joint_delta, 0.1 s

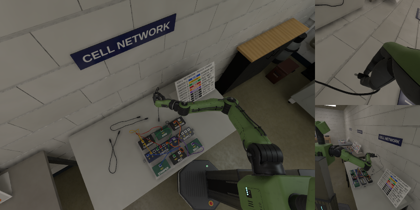R joints -1 63 104 -46 -24, 544 -567 1244, 39 -90 -18, 89 42 -17, 1, tips 17 34 125, 16 57 126, 7 44 64, -10 42 57. Torso joints 910. Base. Camera 541 -82 2116, -1 -42 -91, -100 -3 2

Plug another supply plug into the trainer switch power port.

R544506508486491499t500508498i501491497m500500500r500501501 B500500500
